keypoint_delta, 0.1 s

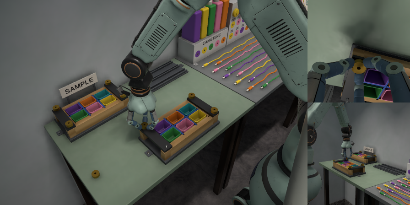R -64 635 591, 0 100 0, 90 0 43, 18, tips 0 -17 145, 15 8 145, -14 9 146. Base. Camera 1496, -3 67 74, 100 5 0

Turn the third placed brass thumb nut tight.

R499499500514500516490500484t500516492i479489487m522487486
